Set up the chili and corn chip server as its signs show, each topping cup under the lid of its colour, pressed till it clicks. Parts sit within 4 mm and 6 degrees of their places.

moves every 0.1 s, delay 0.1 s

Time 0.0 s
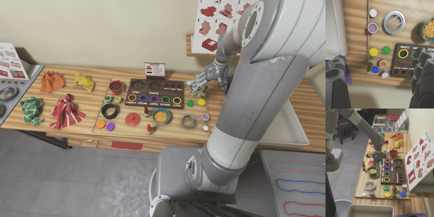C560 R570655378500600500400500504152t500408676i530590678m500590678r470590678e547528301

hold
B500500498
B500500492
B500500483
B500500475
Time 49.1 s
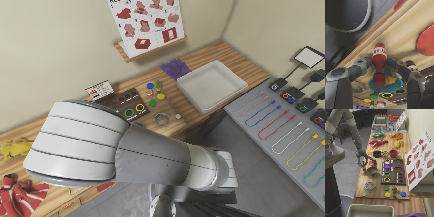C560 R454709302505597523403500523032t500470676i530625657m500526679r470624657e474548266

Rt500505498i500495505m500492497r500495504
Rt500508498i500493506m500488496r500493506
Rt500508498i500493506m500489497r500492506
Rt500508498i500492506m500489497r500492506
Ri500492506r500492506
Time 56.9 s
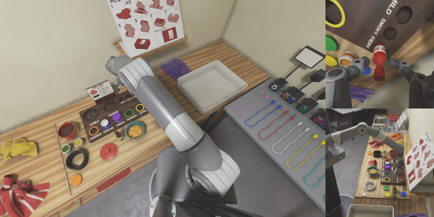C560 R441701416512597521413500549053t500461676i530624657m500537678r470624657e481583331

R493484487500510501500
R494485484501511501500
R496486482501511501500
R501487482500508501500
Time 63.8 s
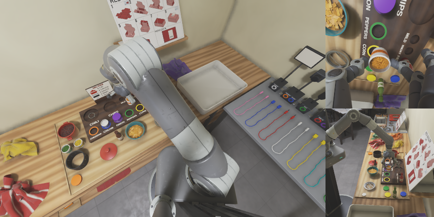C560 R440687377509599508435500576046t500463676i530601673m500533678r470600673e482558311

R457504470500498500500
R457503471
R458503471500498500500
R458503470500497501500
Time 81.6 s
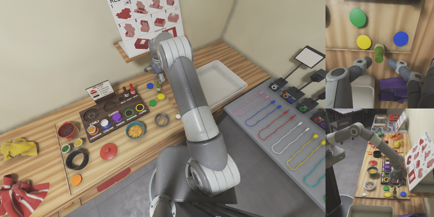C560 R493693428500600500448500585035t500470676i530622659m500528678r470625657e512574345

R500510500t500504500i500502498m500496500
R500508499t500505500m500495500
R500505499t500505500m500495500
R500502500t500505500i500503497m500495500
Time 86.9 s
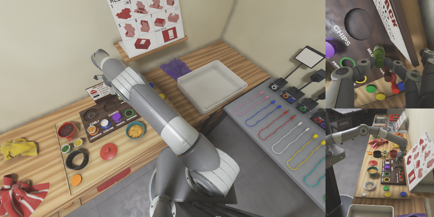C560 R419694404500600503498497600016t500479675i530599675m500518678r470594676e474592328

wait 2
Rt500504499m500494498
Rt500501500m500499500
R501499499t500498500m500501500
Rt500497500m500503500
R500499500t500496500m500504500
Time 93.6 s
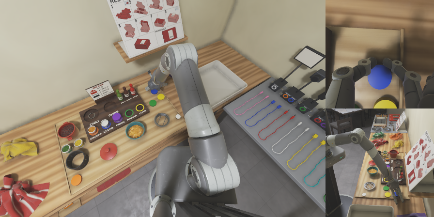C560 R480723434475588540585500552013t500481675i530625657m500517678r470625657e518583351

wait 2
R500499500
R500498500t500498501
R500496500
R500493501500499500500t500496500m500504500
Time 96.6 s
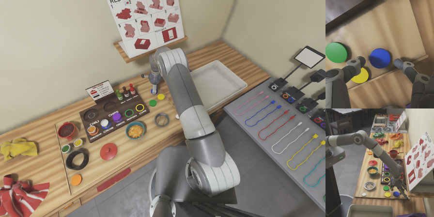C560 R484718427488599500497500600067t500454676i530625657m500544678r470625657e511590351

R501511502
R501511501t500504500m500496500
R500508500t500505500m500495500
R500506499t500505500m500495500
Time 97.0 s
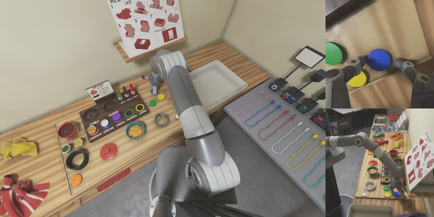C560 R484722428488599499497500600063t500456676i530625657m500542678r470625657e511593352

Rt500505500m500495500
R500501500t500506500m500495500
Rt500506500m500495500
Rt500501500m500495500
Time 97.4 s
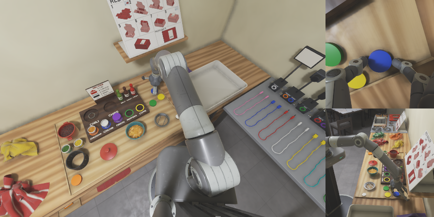C560 R484723428488599500497500600055t500461676i530625657m500539679r470625657e511594352

Rt500502499i500498502m500496499r500498502
Ri500495504r500495504
Rt500503499i500494505m500495499r500494505
Ri500494505r500495504
Ri500496504r500496503
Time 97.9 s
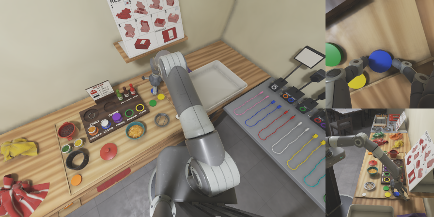C560 R484723428488599500497500600055t500461676i530619661m500539678r470619661e511594352

hold
R500500499
R500495498i500501499r500498501
R499490496
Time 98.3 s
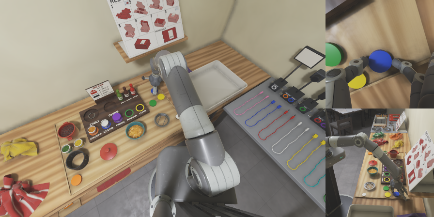C560 R484722427488599500497500600055t500461676i530617664m500539678r470616663e511593352

R497485489500499500500
R495484479500498500500
R491483468500496500500
R488484460500495500500e491465481
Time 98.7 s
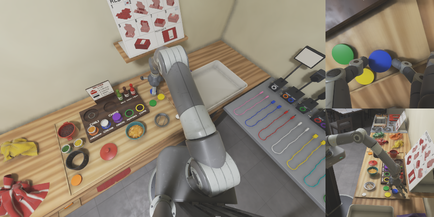C560 R482716418488599500494500600055t500461676i530616665m500539678r470615664e510581348

R485484455500494500500
R483483454499493500500
R479483455499492500500
R477483456499491499500
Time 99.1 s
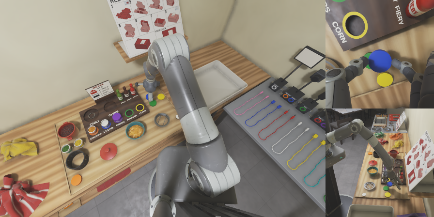C560 R474708399487599499484499599055t500461676i530616665m500539678r470615664e506566338

R474484457499490499500
R471484459499490500500
R469484461499491500500
R467484463499491500500
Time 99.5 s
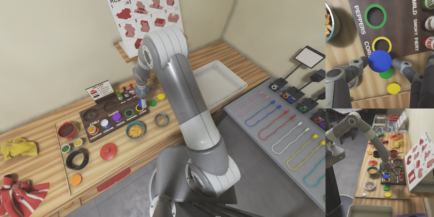C560 R461701380488599497469499595055t500461676i530616665m500539678r470615664e501556327

R463485464499490500500
R461487467499490499500
R459488471500492499500
R457489473500493500500
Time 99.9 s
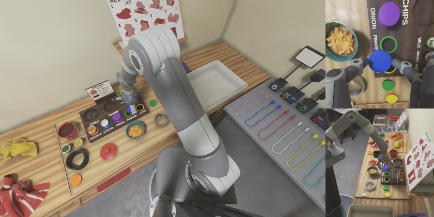C560 R444695365489599495456500590055t500461676i530616665m500539678r470615664e494553318

R455490475499494500500
R453492477499495500500
R452496480500496501500
R451500483500497501500
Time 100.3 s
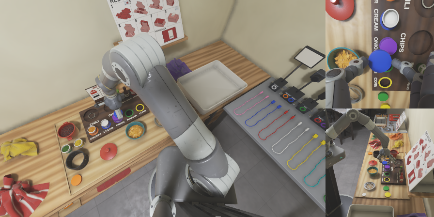C560 R423691355490599494449500586055t500461676i530616665m500539678r470615664e485555312

R453505487
R456510490
R466516492
R477520495
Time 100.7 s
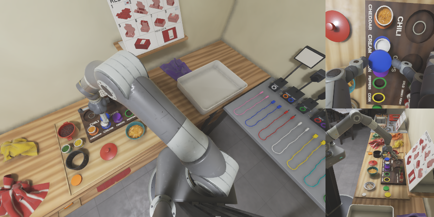C560 R404696350490599493448501585055t500461676i530616665m500539678r470615664e475565310

R487519498
R495516500
R499509500
hold
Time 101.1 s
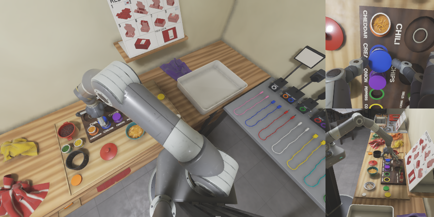C560 R400703349490599493448500585055t500461676i530616665m500539678r470615664e471571311

hold
R501502500
R501506499
R501510499
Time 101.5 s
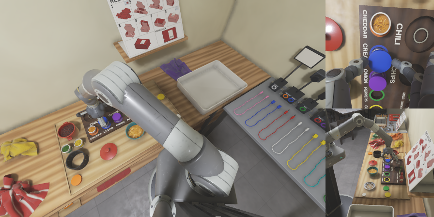C560 R400704349490599494448500585055t500461676i530616665m500539678r470615664e471572311

R501511499
R501510500
R501508500
R500506500
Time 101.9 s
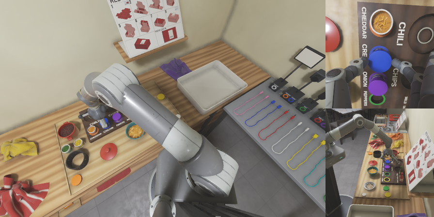C560 R401708349490599493448500585055t500461676i530616665m500539678r470615664e470574312

R500505500
hold
hold
hold
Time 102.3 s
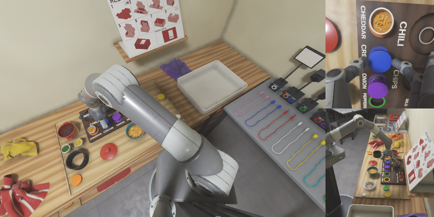C560 R400710349490599494448500585054t500461676i530616665m500539678r470615664e469575313

Rt500501500i500502499m500498500
R500499500t500499500i500501500m500499500
Rt500498500m500502500
Rt500497500m500503500
Rt500496500i500499501m500504500
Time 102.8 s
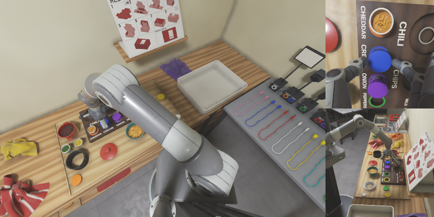C560 R400710349490599494448500585057t500459676i530617664m500540678r470615664e469575313

Rt500494500i500502498m500504500r500503498
Ri500505495r500506496
Ri500507494m500502500r500507495
R501499500i500507494r500506496
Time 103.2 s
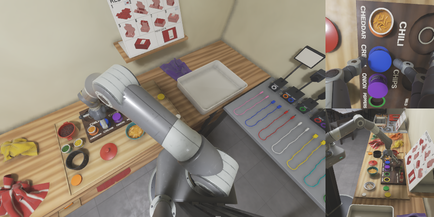C560 R400710349490599494448500585066t500454676i530618662m500543678r470620661e469575313

R501495500
R500490499r500502498
R501487497501500498500
R503486495503500496500i500501499r500503497
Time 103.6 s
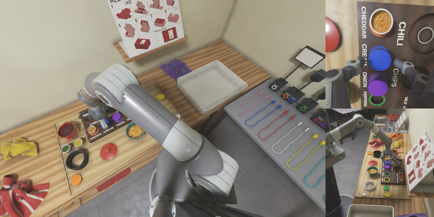C560 R401707348490599494448500585067t500454676i530624658m500544678r470622659e470573311

R506490488503500495500r500504496
R510495483503500495500e494490479
R510501483503500495500e493493479
R508506485502500496500e493498484
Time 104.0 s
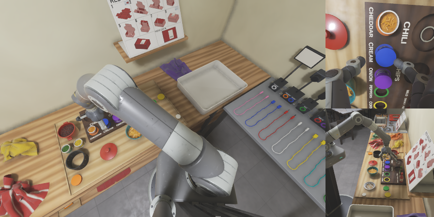C560 R404703343497600498448500585067t500454676i530624657m500544678r470622660e468568303

R505509491501500497500e494502491
R503509496e496505498
R501508499
R501507500
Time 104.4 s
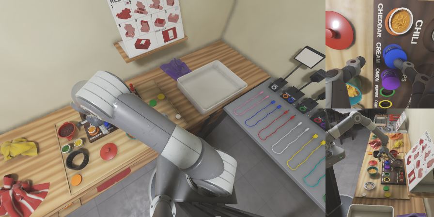C560 R406707340500600500448500585067t500454676i530624657m500544678r470622660e466570301

R501507500500500500500
R501509499
R501511499m500503501
R501513499
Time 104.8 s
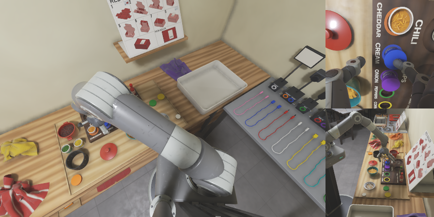C560 R405708340499600501448498585065t500454676i530624657m500542677r470622660e465570300

Rm500504502
R502511498m500506503
Rm500507504
hold
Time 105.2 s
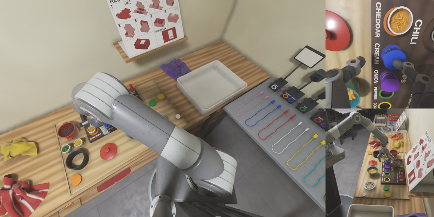C560 R405708340498600503448497585065t500454676i530624657m500541676r470622660e465570300

R502509498m500508504
R502504498m500508504
R502498499t500504500m500500503r500503497
R503492501t500505500m500496501
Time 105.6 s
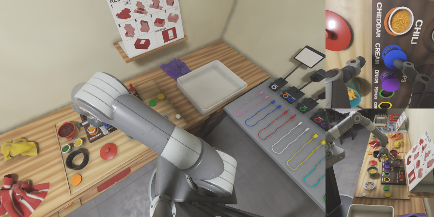C560 R406707340499600502448498585067t500454676i530624657m500544678r470622660e466569300

R505488502t500505500
R515487503500500499500t500505500m500493499
R526491505500500498500t500505500m500495499
R536495508500500498500t500502500i500498502m500496499r500503498
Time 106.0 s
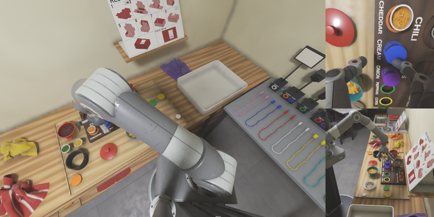C560 R411703341501600501448499585056t500459676i530625657m500538678r470621660e470564300

R543499510501500498500t500503500i500501500m500498500r500504496
R548500510501500497500i500498502m500497500r500502498
R550500510501500497500t500501500i500500499m500500501r500502498
R551500511501500497500t500501500m500501500
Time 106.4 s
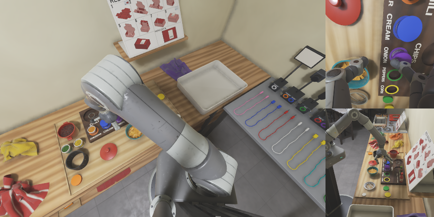C560 R431702345504600502448500585050t500461676i530623658m500535678r470624658e477556302

R551501511501500497500i500504497m500501500
R551501511502500497500i500503497
R551500511502500497500i500505496
R550500510501500497500i500502498
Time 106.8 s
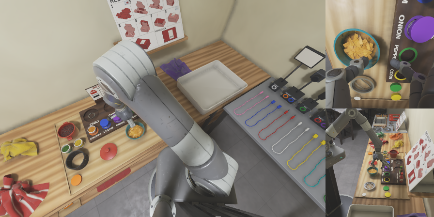C560 R454703350507600505448500585051t500462676i530623658m500536678r470624657e485551305

R551500511501500497500
R551501512502500497500
R550501511502500497500
R550501510501500497500
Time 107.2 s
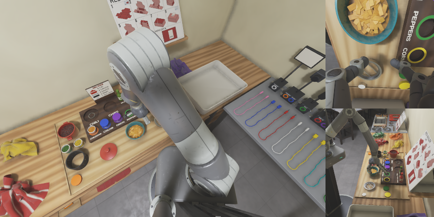C560 R476703355511599507447500585051t500462676i530625657m500536678r470624657e492547308

R551500511501500497500
R551501511502501497500
R551503511502500497500
R550505510501500497500
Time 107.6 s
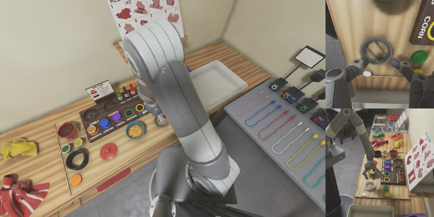C560 R499703360515598510448500585051t500462676i530625657m500536678r470624657e499546313

R550507511501500497500
R547510510502500498500
R541513508502500498500
R532516507501500498500
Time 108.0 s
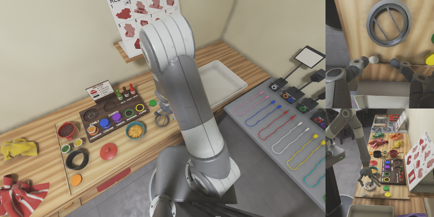C560 R521707364518598511448500585051t500462676i530625657m500536678r470624657e505548321

R523518505501500498500
R513516503
R506513501501500499500
R502507500
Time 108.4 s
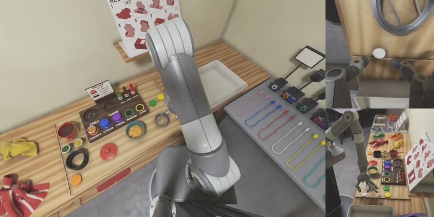C560 R530714366520597512447500585051t500462676i530625657m500536678r470624657e505554327

R500502500
hold
hold
R499504500
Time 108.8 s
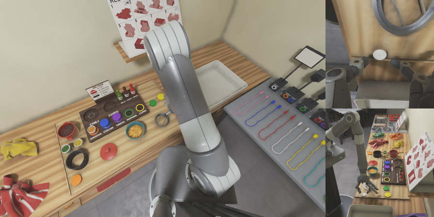C560 R530716366520597513447500585051t500462676i530625657m500536678r470624657e504555328

R499509500
R499511501
R500511500t500505500m500496500
R500509499m500495500
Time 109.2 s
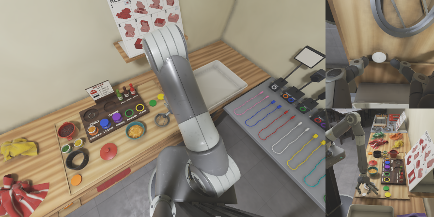C560 R530720366521597513447500585050t500462676i530625657m500536678r470624657e502559330

R500507500t500505500m500495500
Rt500505500m500495500
Rt500505500m500495500
Rt500505500m500495500
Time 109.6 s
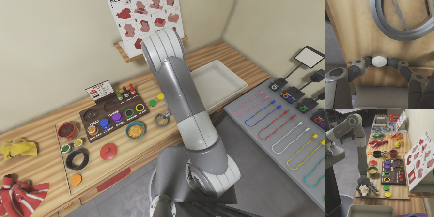C560 R530722366521597513447500585039t500468676i530625657m500530678r470624657e502561331

Rt500505500m500495500
Rt500502499i500499501m500497499
Rt500503499i500494505m500495498r500495505
Ri500493506r500493506
Rt500504499i500493506m500494499r500493506
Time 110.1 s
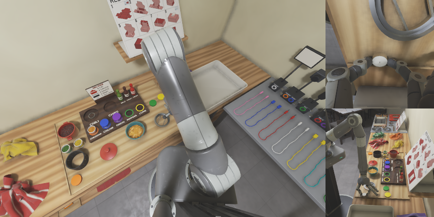C560 R530722366521597513447500585034t500470676i530622659m500528678r470622659e502561331

Ri500492506r500495504
Rr500495503
hold
R500496500i500497502r500496503
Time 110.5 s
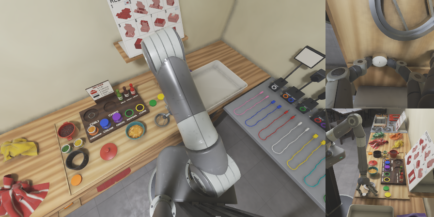C560 R530722366521597513447500585034t500470676i530614666m500527678r470615665e502561331

R500491500r500497502
R500487500
R500486500
R500488500
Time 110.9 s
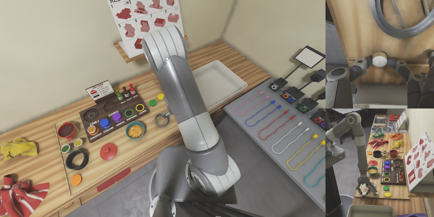C560 R530718366520597513447500585034t500470676i530612667m500527678r470611667e504556328

R501491499
hold
R500499500
hold
